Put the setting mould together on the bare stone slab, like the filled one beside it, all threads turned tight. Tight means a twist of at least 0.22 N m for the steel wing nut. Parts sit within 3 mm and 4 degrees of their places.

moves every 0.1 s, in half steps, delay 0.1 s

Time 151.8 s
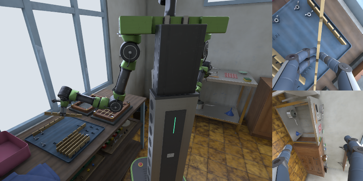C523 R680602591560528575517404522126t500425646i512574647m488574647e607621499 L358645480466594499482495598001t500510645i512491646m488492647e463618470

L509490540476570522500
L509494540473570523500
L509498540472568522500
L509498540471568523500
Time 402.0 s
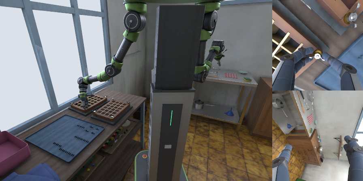C523 R704560588571528565520404519126t500425646i512574647m488574647e618580508 L383659526500600500511500401021t500520645i512482647m488481646e455568515

L504496495498532499500
L504496495498542499500m500501500
L503496495500548500500
L503498495500550500500
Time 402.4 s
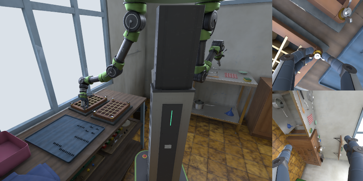C523 R704560588571528565520404519126t500425646i512574647m488574647e618580508 L383659525500600500492500400021t500520645i512482647m488481647e459571514

L503498495500542500500
L504498495499534502500
L504498497500526500500
L501498498500492500500t500499500
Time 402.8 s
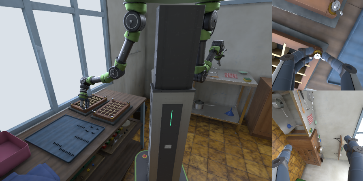C523 R704560588571528565520404519126t500425646i512574647m488574647e618580508 L383659525500600500474500403021t500520646i512482647m488481647e463572512

hold
hold
hold
hold
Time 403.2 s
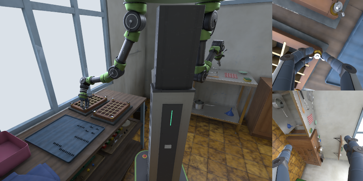C523 R704560588571528565520404519126t500425646i512574647m488574647e618580508 L383659525500600500481500402021t500519646i512482647m488481647e461572513

L501498498500508500500m500502500
L501498498500514500500
L501498498500518500500t500500499
L501498498500518500500
L502498496500514500500
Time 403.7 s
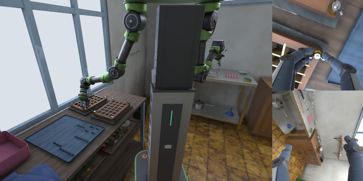C523 R704560588571528565520404519126t500425646i512574647m488574647e618580508 L383659525500600500475500403021t500520645i512482647m488481647e462572512

Lm500502499
L502498496500508500500
hold
hold
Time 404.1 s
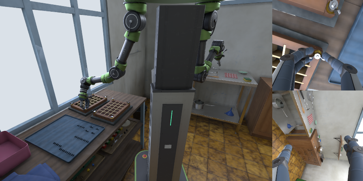C523 R704560588571528565520404519126t500425646i512574647m488574647e618580508 L383659525500600500472500404021t500520645i512482647m488481647e463573512

Lt500500501
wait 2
L503498499500490500500t500503500i500497500m500499500
L503496499500478500500
L503490499500478500500t500504500
L501480498m500498499
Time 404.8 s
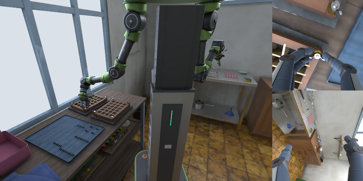C523 R704560588571528565520404519126t500425646i512574647m488574647e618580508 L383659525500600500480500402023t500521645i512480647m488481647e461572513

L501474498
L495466497501502503500t500505500i500496500m500495499
L479446492503506508500t500513500i500488500m500486500
L458422486504512515500t500519500i500480500m500479501
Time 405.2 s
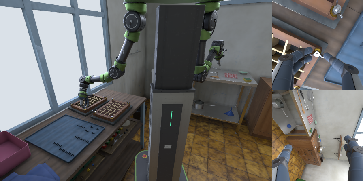C523 R704560588571528565520404519126t500425646i512574647m488574647e618580508 L382655525500600500483500401031t500525646i512478647m488477646e462572512

L437396478506516521500t500517500i500481500m500482501
L427380475506520523500
L436378475506518521500
L455390482504512515500
